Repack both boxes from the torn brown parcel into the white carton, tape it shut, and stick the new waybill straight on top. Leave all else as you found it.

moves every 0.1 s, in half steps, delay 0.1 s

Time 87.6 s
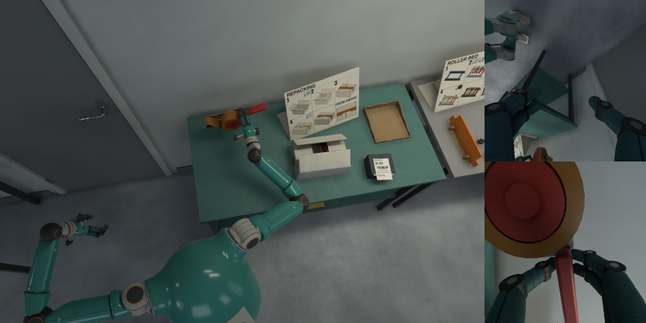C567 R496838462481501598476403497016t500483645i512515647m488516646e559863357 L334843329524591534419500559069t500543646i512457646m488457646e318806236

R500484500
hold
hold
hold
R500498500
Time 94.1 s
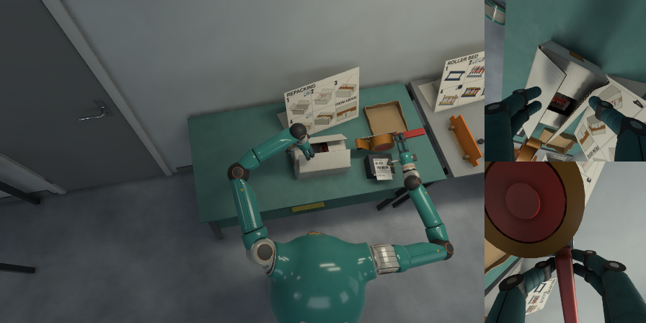C567 R681852433490499599460408495016t500483645i512515647m488516646e706860303 L568850419524597511448504585069t500544646i512457646m488457646e493808372

R496500502500498500500
R498498500500498502500
hold
L500500500
L502504502
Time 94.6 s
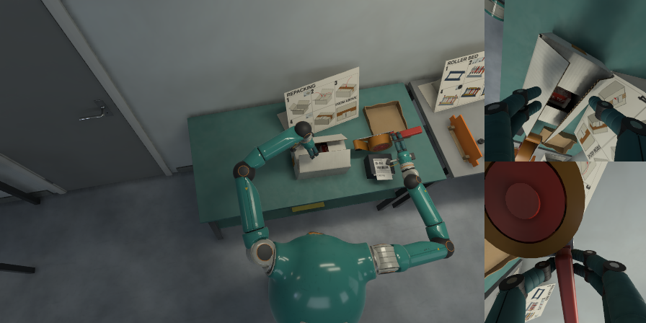C567 R680853434486500599460409494016t500483645i512515647m488516646e707859304 L571851421524597511447504585069t500543646i512457646m488457646e497808373

R496506502 L510522504
R492518504498498500500 L518546508
R490528504 L516562508
R488532504498496502500 L510566502
R488530504498496502500 L504562500
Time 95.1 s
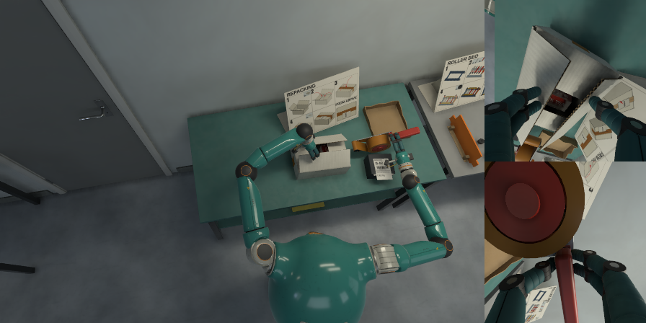C567 R678857434486501599459409495016t500483645i512515647m488516646e706861305 L574859422524597511447504585069t500544646i512457646m488457646e499812374

R488524504 L500554500
R490522504498498500500 L498546500
R492516504 L500540500
R490512502 L500530498t500502500
R486512500 L500524498498502500500
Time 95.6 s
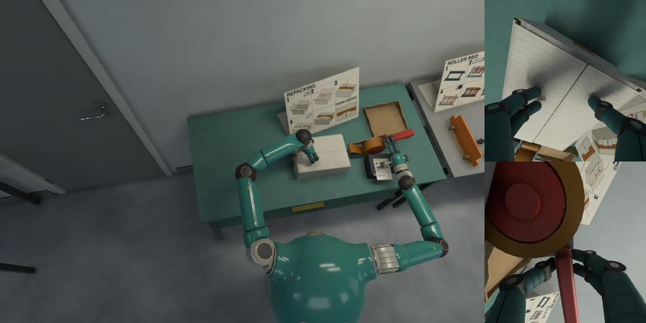C567 R675864435483502599459409495016t500483645i512515647m488516646e704865306 L575869422524596512447503585068t500542645i512457646m488457646e498818375

R484510502 L498524500t500502500i500499501
R484508502
R486506500 Li500498501
R486504500i500483493 Lt500502501i500498502
R488502500
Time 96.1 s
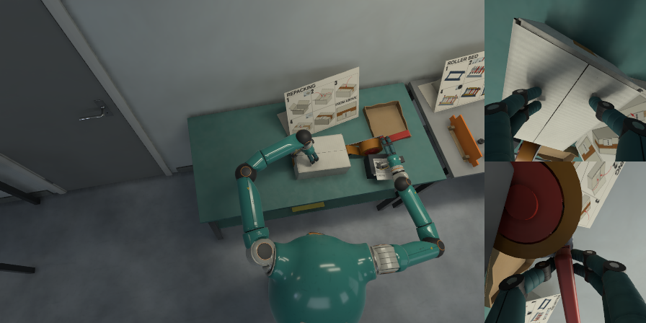C567 R672866435483502599459409495016t500482645i512514646m488516646e702868306 L575870422524596512447503585069t500543645i512458646m488457646e498818375

R490500500500498504500 Li500497502
Lt500503501i500497502
R494498502 Lt500503501
hold
R496496502498498512500 Li500496502
R500492502498498520500
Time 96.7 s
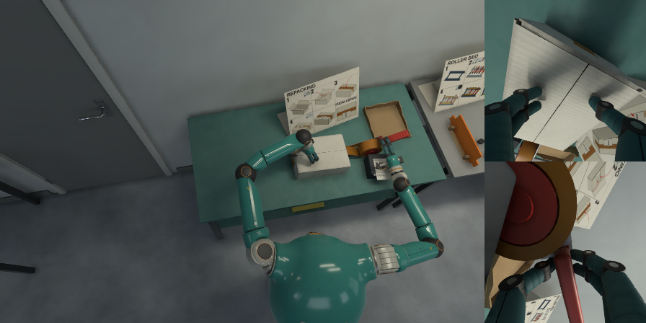C567 R671867435483502599459409495016t500482645i512514646m488517646e702869306 L575869422524596511447503585068t500543645i512458647m488457646e498818375

R502486502498498522500
R500480502498500518500i500486494m500479491 Lt500504501i500495501
R498470502500500508500
R494456502500498496500
R488438502502498480500 Li500494500
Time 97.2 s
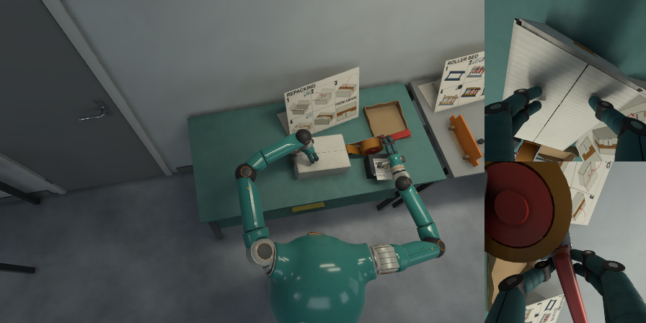C567 R672863435483502599469405496016t500482645i512513646m488517646e703867306 L575869422524596511447503585068t500543646i512458647m488457646e498818375

R482424500505500464500
R476418500505500452500e526404516 Lt500505500
R462418497507500446500e522390518
R450424495507500442500e512394522
R440432495507500442500 Li500493501
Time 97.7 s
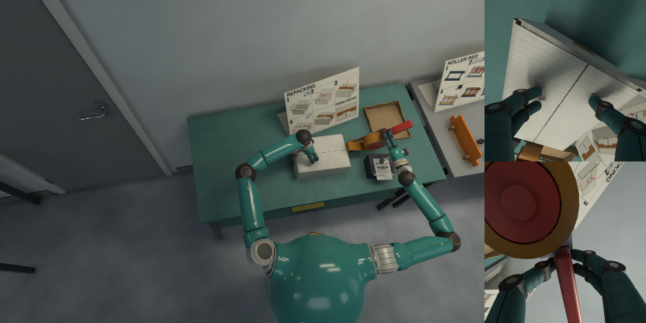C567 R666843434483503599436423492016t500482645i512514646m488517646e709845310 L575869422524596512447503585068t500543645i512458646m488457646e498818375

R432440495507500440500
R428448493507500440500 Lt500505501
R420460491507500440500 Lt500506501
R410470491507500442500 Li500493501
R402482492507500442500
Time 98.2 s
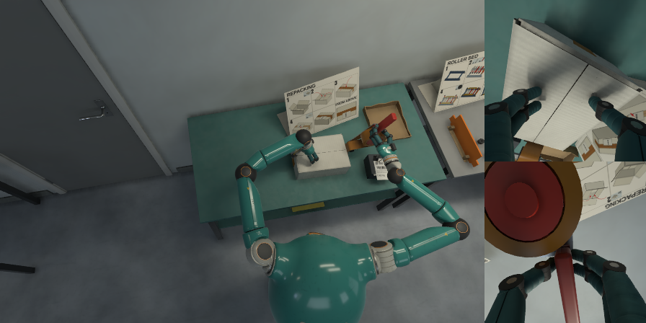C567 R647828431486505599405471488016t500482645i512515646m488516646e707828320 L575869422524596512447503585068t500543645i512458646m488457646e498818375

R398492492507500440500t500525488i500483493m500481492 Li500492501
R398504490507500442500 Lt500506500
R400512490507500444500
R410520493507500452500 Lt500507500i500491501
R424522495505500460500
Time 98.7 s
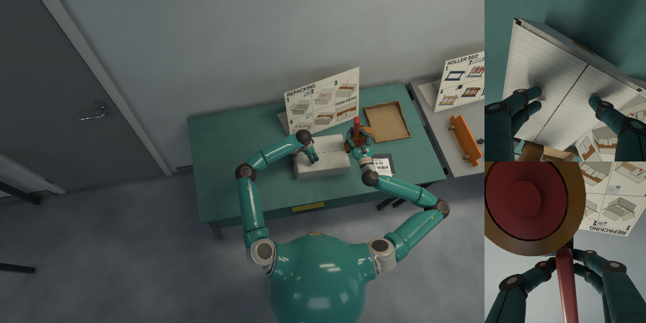C567 R620827428489505599404525488016t500483645i512515647m488516646e695834342 L575869422524596512447503585069t500543645i512458646m488457646e498818375

R442516495502500474500
R452508495500498488500
R460504497500498494500
R466506499500500496500m500479491 Li500490501
R480506502
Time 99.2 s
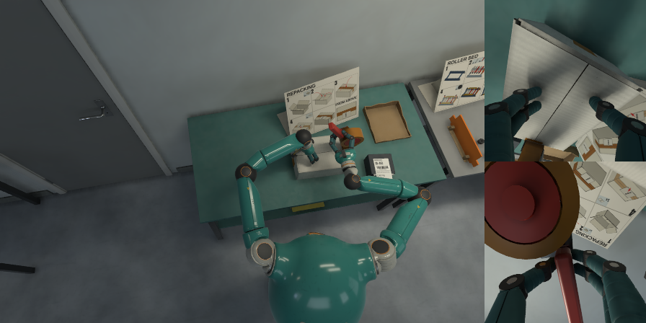C567 R604830426490505599412546489016t500483645i512515647m488517646e683838355 L575869422524596512447503585069t500544645i512458646m488457646e498818375

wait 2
Lt500507501
Li500489501
R500504504
R502506506
R502508506 Li500490500
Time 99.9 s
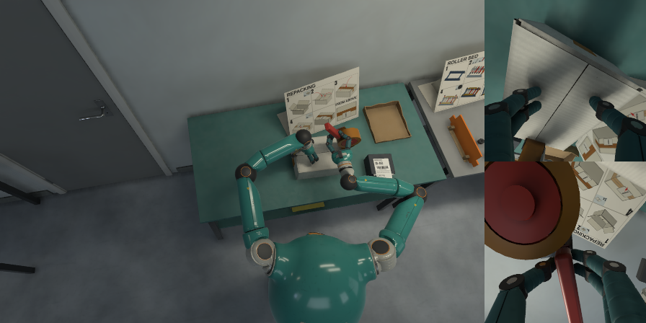C567 R602830426490505599413547489016t500483645i512515647m488517646e681839357 L575869422524596512447503585070t500544646i512457647m488457646e498818375

Lt500507500
hold
hold
L480506502
L462484503i500494500
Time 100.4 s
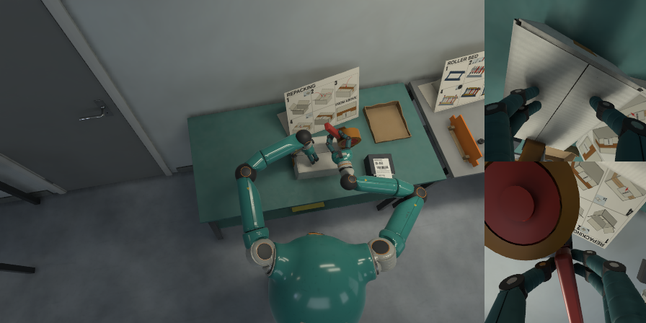C567 R602830426490504599413547489016t500483645i512515647m488517646e681839356 L575869422524596512448503585073t500545646i512453647m488457646e498818375

L446454505t500504500i500500501
R496502500 L442428503500500496500t500497500i500507500
R480504492502498504500 L440420503502502490500t500495500i500508500
R460506485504498504500e468512521 L440420505506504484500t500495500
R444506485502498502500 L444420505508504478500t500496500e434476469
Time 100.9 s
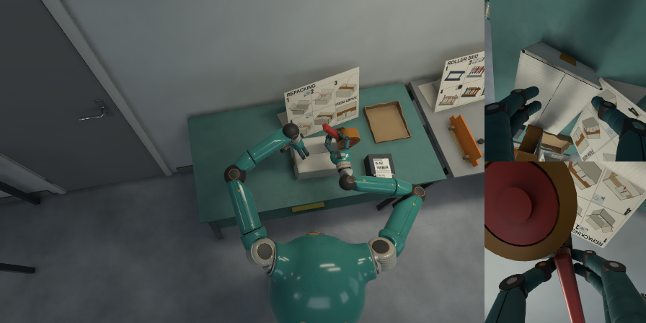C567 R599831425489503599413547489016t500483645i512514646m488518646e680840357 L560854423529595512449505586074t500547646i512455647m488457646e487812371

R436504489i500485494m500478490 L448420505508506472500t500498500
R436504493500500502500 L452422505510508470500
R434504493500500500500 L452426505510506468500
R434502493 L454424505510506468500
R434502493 L454424505510506468500
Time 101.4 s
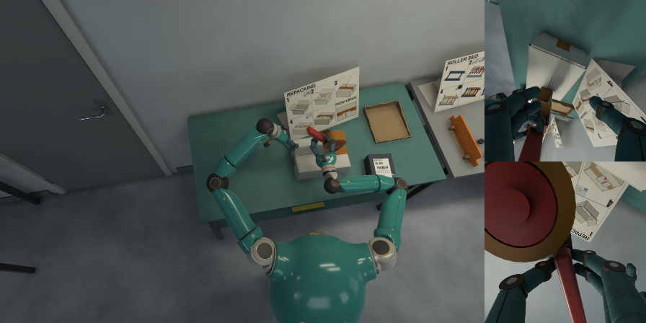C567 R582831423489503599414549489016t500483645i512514646m488518646e664843366 L547832424554582519455509589070t500544646i512456647m488457646e470809362

R436502493 L454426505510506468500
R436504491500500502500 L454426505510506468500
R434502491 L454426505510506468500
R434502493500500502500e432496515 L456426505510506468500
R436502493 L456428505508508468500
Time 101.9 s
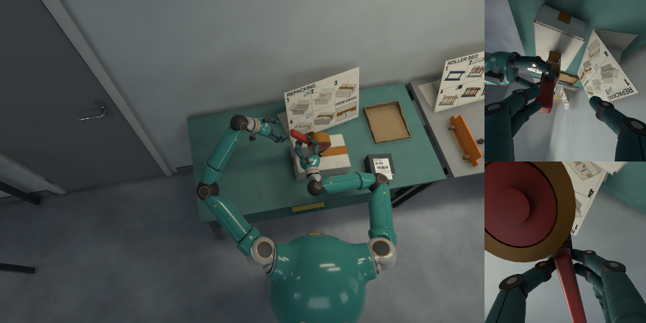C567 R564832420489502599414549489016t500483645i512514646m488518646e645844372 L535810425577560522464512593070t500544646i512456647m488457646e460811355

R436502493500500500500 L458432505508506470500
R436502493 L468446504508504476500
R436502491 L480464504506504484500
R446502493 L490482502502502492500
R456502495
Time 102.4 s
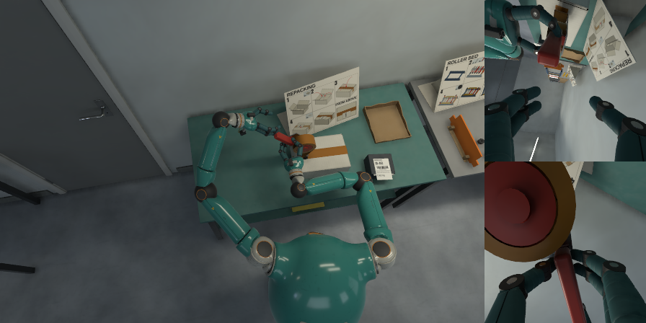C567 R547832418489502599414551489016t500483645i512514646m488518646e627843374 L526795426589541521471512595070t500544646i512456647m488457646e458812353

R462498495500500500500
R462496495500500498500
R456494493500498492500 L500502502
R448492493502498484500
R446496493504500478500t500523489i500481492
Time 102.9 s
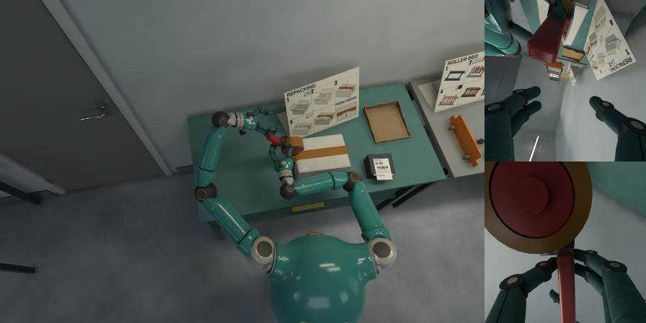C567 R535831417489503599417555489016t500484645i512518648m488516646e615841373 L526795426589541522471512595070t500544646i512456647m488457646e458812353

R450500493504500474500i500476490e452470491
R460506493502500476500
R474504496502500484500
R488504498
R498498500500498496500
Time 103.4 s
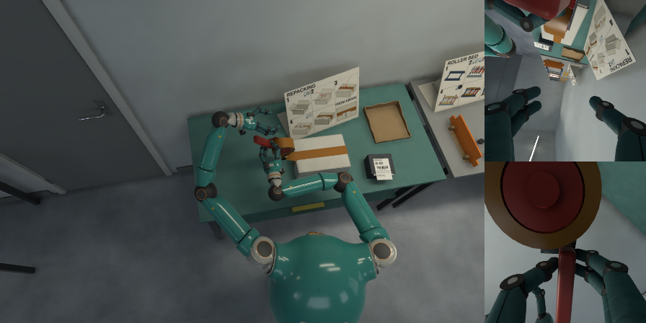C567 R524832415490502599428569491016t500484644i512518648m488516646e604836371 L526795426589541522471512595070t500544646i512456647m488457646e458812353

R500498500
R500498500500500496500
hold
hold
hold
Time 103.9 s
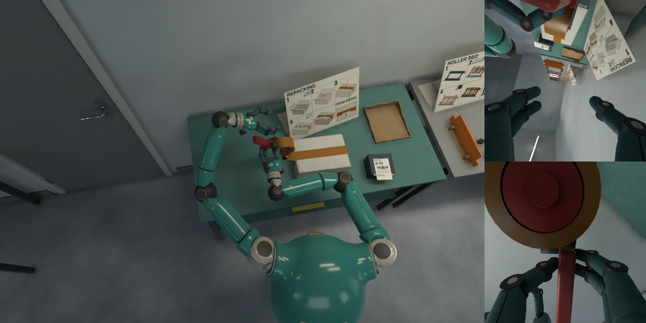C567 R524832415489502599430570491016t500484644i512518648m488516646e604836371 L526795426589541522471512595070t500544646i512456647m488457646e458812353

hold
R500498498m500481492
R500496496
hold
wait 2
R490508498502500490500 L522514498498498508500
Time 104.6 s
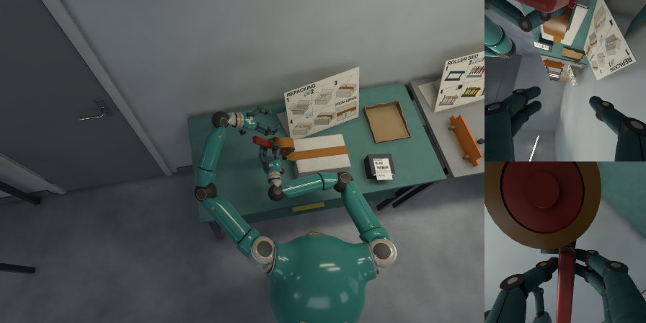C567 R524832415489502599430570491016t500484644i512518648m488516646e604835371 L526795426589541522471512595070t500544646i512456647m488457646e458812353

R478518496504500480500 L548526497494496520500
R468532494504500470500 L570536495492496528500
R462544493505500460500 L580542495490494532500
R454560491505498452500 L584548495487492534500
R454572491507498446500 L584548495489492534500
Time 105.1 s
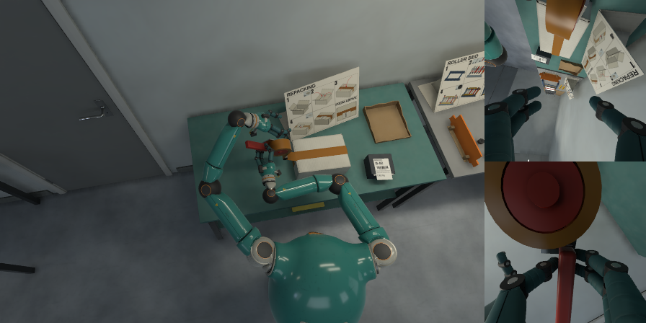C567 R518839414490501599446584493016t500484644i512518648m488516646e597835368 L540803426579558521466512593070t500544646i512456647m488457646e463809357

R460580491507498444500 L586548495489494534500
R468580492507498446500 L586546495487494534500
R480570494505498454500 L586548495487492534500
R490556496503498464500 L586550495489492534500e592472527
R494538498502498474500 L584556495490494532500e598474524
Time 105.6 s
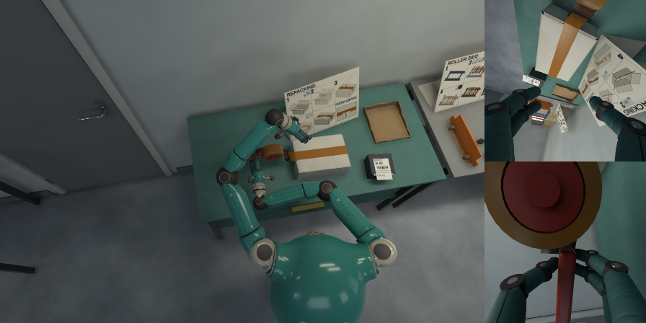C567 R508859412489500599490600499016t500484644i512518648m488516646e586840362 L562817425555582518456510589070t500544646i512456647m488457646e483802367

R496524498502498482500 L580562495490494532500e604488522
R500512500 L572576497492494528500e596504519
L564582497494496522500e584516517
R500498500 L550590499496496516500
Rt500522490i500475489 L538596499496498512500
